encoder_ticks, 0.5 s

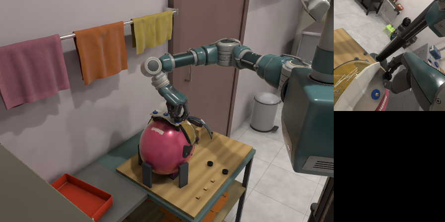R joints 87 56 -92 89 116 -110 -129, 445 -271 1087, 1 0 -100, -97 25 -1, 24, tips 14 29 124, 24 66 125, 6 69 125, -10 43 56, -22 42 51. Torso joints 821. Base. Camera 308 642 1639, 17 -85 -50, -98 -19 0
3038,2685,1003,3057,3371,799,585,24,14,29,124,24,66,125,6,69,125,-10,43,56,-22,42,51,821,0,0,2048

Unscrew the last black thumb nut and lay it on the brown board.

2999,2852,1045,3144,3457,1106,1047,30,14,24,124,24,70,125,6,70,126,-10,42,58,-22,41,52,822,0,0,2048
